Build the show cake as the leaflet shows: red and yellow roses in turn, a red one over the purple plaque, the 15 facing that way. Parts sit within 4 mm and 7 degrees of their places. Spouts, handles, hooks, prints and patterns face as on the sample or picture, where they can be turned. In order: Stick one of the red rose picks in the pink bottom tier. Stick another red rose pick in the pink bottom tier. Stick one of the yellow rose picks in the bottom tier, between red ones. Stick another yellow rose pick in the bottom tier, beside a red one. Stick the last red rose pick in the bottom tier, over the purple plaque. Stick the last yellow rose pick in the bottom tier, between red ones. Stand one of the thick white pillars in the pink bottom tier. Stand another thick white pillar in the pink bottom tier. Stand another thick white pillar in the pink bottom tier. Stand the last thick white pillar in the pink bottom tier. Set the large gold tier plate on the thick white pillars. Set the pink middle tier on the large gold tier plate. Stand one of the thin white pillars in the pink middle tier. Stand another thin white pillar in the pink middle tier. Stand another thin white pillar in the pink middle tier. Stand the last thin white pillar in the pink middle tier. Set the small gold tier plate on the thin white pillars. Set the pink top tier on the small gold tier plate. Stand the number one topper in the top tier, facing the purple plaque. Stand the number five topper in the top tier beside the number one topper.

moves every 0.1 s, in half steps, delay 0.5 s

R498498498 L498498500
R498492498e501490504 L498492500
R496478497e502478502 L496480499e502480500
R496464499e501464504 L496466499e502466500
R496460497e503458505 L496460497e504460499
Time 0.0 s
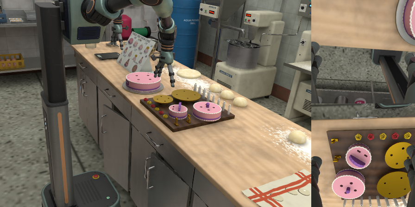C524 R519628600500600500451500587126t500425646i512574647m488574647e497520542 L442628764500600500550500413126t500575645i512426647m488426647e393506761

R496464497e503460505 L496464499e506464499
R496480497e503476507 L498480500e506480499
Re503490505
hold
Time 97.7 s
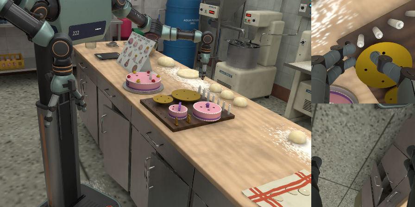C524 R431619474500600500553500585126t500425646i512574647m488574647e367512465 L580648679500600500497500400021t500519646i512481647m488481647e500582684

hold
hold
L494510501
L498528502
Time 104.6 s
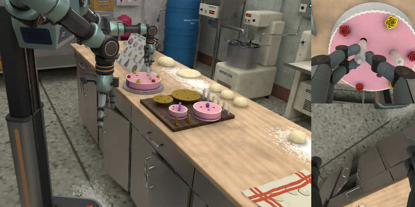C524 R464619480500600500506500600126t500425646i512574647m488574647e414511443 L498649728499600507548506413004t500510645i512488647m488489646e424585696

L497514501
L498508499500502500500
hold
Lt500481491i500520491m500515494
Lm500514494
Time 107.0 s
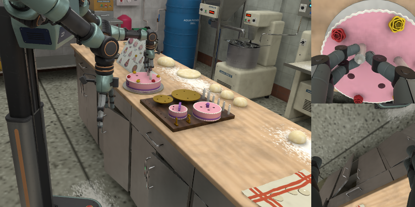C524 R464619480500600500506500600126t500425646i512574647m488574647e414511443 L498659728499600507547507412007t500512645i512486647m488489646e427589692

hold
Lm500501500
L498498499
L498500499
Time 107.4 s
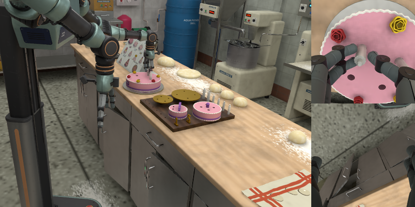C524 R464619480500600500506500600126t500425646i512574647m488574647e414511443 L498660728499600507547506412017t500517645i512482647m488483646e427589692

hold
hold
L498486499
L498470499
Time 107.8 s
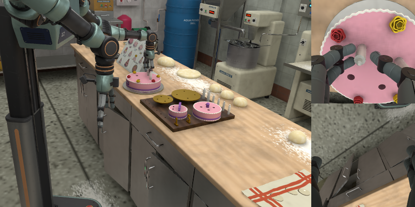C524 R464619480500600500506500600126t500425646i512574647m488574647e414511443 L498660728499600507547507412022t500520645i512481647m488481647e427589692

L497454501
L494446501497500501500
L497454508491504499500
L499468516487506498500
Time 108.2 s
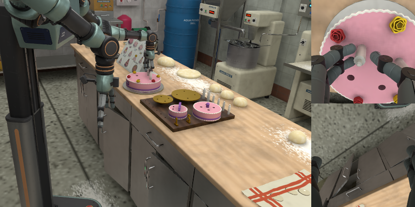C524 R464619480500600500506500600126t500425646i512574647m488574647e414511443 L498660728499600507547506412022t500520645i512481647m488481647e427589692

L499484512
hold
L498498499
hold
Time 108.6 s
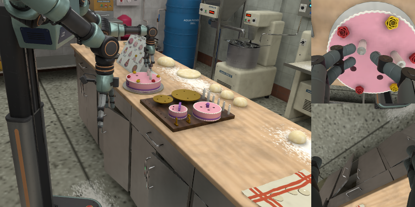C524 R464619480500600500506500600126t500425646i512574647m488574647e414511443 L498650729499600505547505412022t500520645i512481647m488481647e425586695

hold
B502502493
B506506480
B511510466
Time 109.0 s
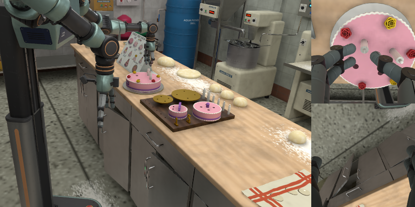C524 R464619480500600500506500600126t500425646i512574647m488574647e414511443 L499647730500600500545500411022t500520645i512481647m488481647e427583696

B515514453
B518517443
L502500501 B521519433
B522520431
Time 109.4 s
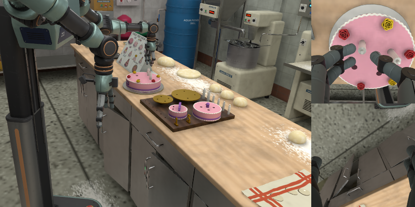C524 R463619479500600500507500600126t500425646i512574647m488574647e413511443 L501647729500600500544500410022t500520645i512481647m488481647e428583696

B522520429
B521519431
B520518435
B517516445
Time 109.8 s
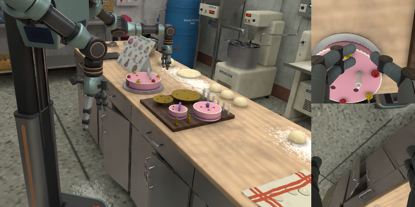C524 R455619473500600500523500597126t500425646i512574647m488574647e402510445 L532647714500600500529500404022t500520645i512481647m488481647e451583694

B513512458
B509508470
B504504484
hold
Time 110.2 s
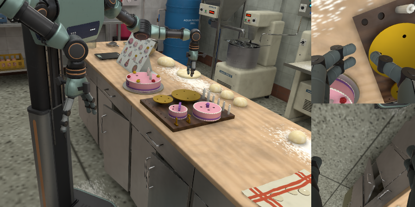C524 R442619468500600500543500590126t500425646i512574647m488574647e383511451 L569648686500600500508500400022t500520645i512481647m488481647e485583683

hold
hold
hold
hold
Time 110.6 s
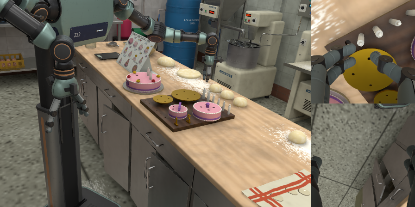C524 R435619465500600500553500585126t500425646i512574647m488574647e372511457 L586648668499600501496501400022t500520645i512481647m488481647e506583673

hold
hold
hold
hold
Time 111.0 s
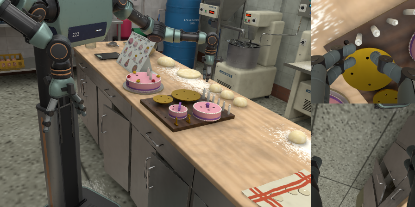C524 R433619465500600500554500584126t500425646i512574647m488574647e372511457 L585647668500600501496501400022t500520645i512481647m488481647e506583673

L496498502
L496512504
L496526506
L493542509500498500500
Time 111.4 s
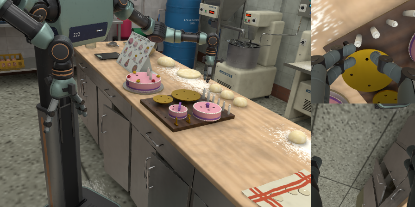C524 R434619465500600500554500584126t500425646i512574647m488574647e372511457 L586648667500600500496500400022t500520645i512481647m488481647e507583672

L493554511
L493556509
L496550504
L496538500
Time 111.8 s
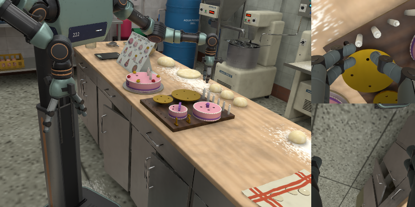C524 R434619465500600500554500584126t500425646i512574647m488574647e372511457 L586649668500600500496500400022t500520645i512481647m488481647e506584672

L496526500
L498512500
hold
hold
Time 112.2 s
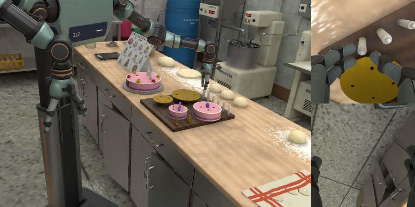C524 R434619465500600500554500584126t500425646i512574647m488574647e372511457 L585661670500600500497500400022t500520645i512481647m488481647e506587669

hold
Lt500495500i500505500m500505500
L498498502
Li500505500m500505500
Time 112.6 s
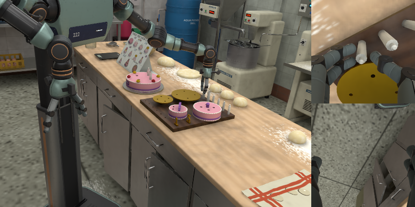C524 R434619465500600500554500584126t500425646i512574647m488574647e372511457 L585667670500600500497500400022t500520645i512481647m488481647e507589665

Lt500495500i500506500m500505500
Lt500495500i500505500m500505500
L498496500i500506500m500505500
L498484500t500496498i500504498m500503498
L496470500t500486493i500512495m500511495
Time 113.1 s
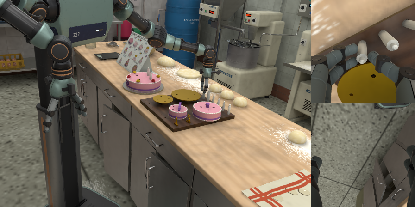C524 R434619465500600500554500584126t500425646i512574647m488574647e372511457 L585667670500600501497501400014t500516645i512485647m488485647e507589665

L496454502t500477487i500518490m500517491
L496438500t500475486i500520490m500519491
L494418498502502500500i500520490
L493406493504504500500
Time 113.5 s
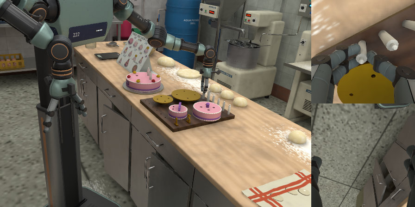C524 R434619465500600500554500584126t500425646i512574647m488574647e372511457 L585666670500600500497500400008t500513646i512488648m488488647e508589665

L491398491504504500500
L489406489504504500500
L489422487
L487446487500502500500
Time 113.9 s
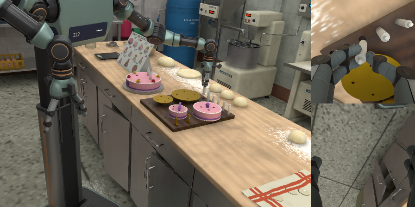C524 R434619465500600500554500584126t500425646i512574647m488574647e372511457 L585655670500600501497501400004t500511644i512489646m488490646e506586671

L491470491
hold
hold
hold
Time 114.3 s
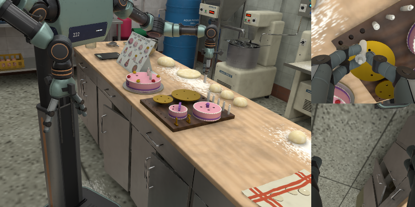C524 R434619465500600500554500584126t500425646i512574647m488574647e372511457 L583634667501600505493505400004t500511644i512489646m488490646e505578679

B499499503
B496495513
B491489526
B487483539
